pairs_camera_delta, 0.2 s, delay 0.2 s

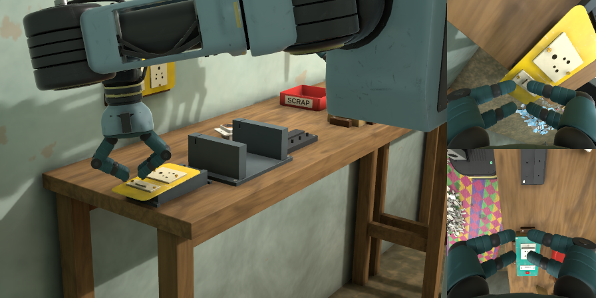R 262 -176 1501, 0 95 31, -79 -19 59, 14, tips 19 -15 109, 19 15 109, -19 15 109, -19 -15 110. L -147 55 1121, 10 97 21, 99 -12 9, 13, tips 19 14 109, 19 -15 110, -19 -14 109, -19 15 109. Base. Camera 434, 0 -95 -31

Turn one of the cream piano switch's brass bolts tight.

R: position x=+0 y=+0 z=+0 rotation rx=+0.1 ry=+0.0 rz=+0.1 grip=-1 thumb thumb_x=+0 thumb_y=+0 thumb_z=+0 index index_x=+0 index_y=+0 index_z=+0 middle middle_x=+0 middle_y=+0 middle_z=+0 ring ring_x=+0 ring_y=+0 ring_z=+0 | L: position x=+25 y=-3 z=+5 rotation rx=-1.6 ry=-60.2 rz=-20.8 grip=-1 thumb thumb_x=+0 thumb_y=+0 thumb_z=+0 index index_x=+0 index_y=+0 index_z=+0 middle middle_x=+0 middle_y=+1 middle_z=-1 ring ring_x=+0 ring_y=-1 ring_z=+0 | base forward=+0 left=+0 turn_left=+0.0
